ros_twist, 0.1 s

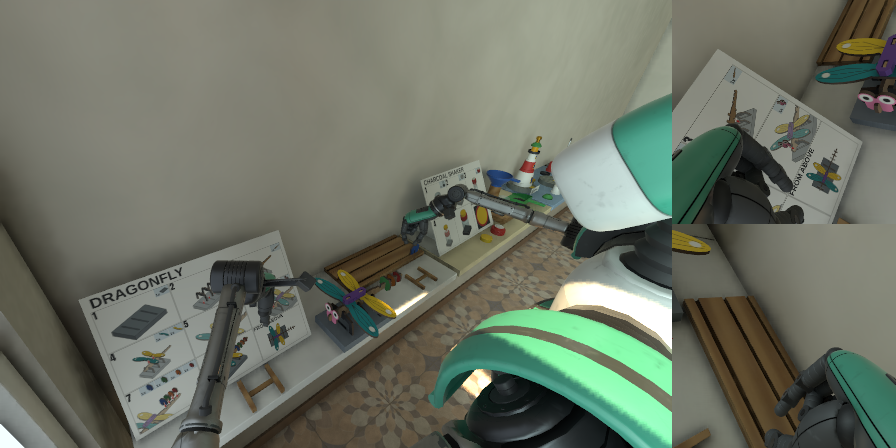R 541 -333 926, 1 1 -100, 84 54 1, 4, tips 15 33 124, 16 61 125, 6 43 74, -10 40 65, -21 39 59. L 487 230 992, 0 0 -100, -81 59 0, 6, tips 15 -32 124, 15 -62 126, 6 -44 74, -10 -40 66, -21 -39 60. Base. Camera 54 424 1498, 65 -56 -51, -63 -77 4

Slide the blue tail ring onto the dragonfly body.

right_twist: {linear: {x: 0.041, y: -0.147, z: -0.019}, angular: {x: -0.02, y: 0.01, z: -0.74}}
right_gripper: {position: 0.004}
right_thumb: {thumb_x: 0.000, thumb_y: 0.000, thumb_z: 0.000}
right_index: {index_x: 0.000, index_y: 0.000, index_z: 0.000}
right_middle: {middle_x: 0.000, middle_y: 0.000, middle_z: 0.000}
right_ring: {ring_x: 0.000, ring_y: 0.000, ring_z: 0.000}
right_little: {little_x: 0.000, little_y: 0.000, little_z: 0.000}
left_twist: {linear: {x: 0.000, y: 0.000, z: 0.000}, angular: {x: 0.00, y: 0.00, z: 0.00}}
left_gripper: {position: 0.005}
left_thumb: {thumb_x: 0.000, thumb_y: 0.000, thumb_z: 0.000}
left_index: {index_x: 0.000, index_y: 0.000, index_z: 0.000}
left_middle: {middle_x: 0.000, middle_y: 0.000, middle_z: 0.000}
left_ring: {ring_x: 0.000, ring_y: 0.000, ring_z: 0.000}
left_little: {little_x: 0.000, little_y: 0.000, little_z: 0.000}
cmd_vel: {linear: {x: 0.000, y: 0.000}, angular: {z: 0.00}}
